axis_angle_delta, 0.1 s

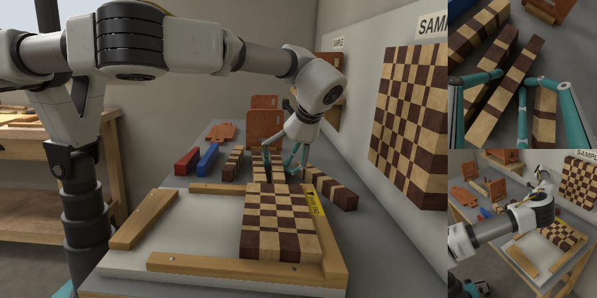R 626 122 26, -25 49 -84, 96 25 -14, 34, tips 0 -49 200, 10 5 200, -9 6 200. Camera 682 -630 324, -29 91 -31, 95 30 -1

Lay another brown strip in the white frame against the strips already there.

position: 0.0 0.0 0.0; gripper: 2.5; thumb: 0.0 0.5 0.0; index: -0.5 -0.3 0.0; middle: 0.5 -0.3 0.0
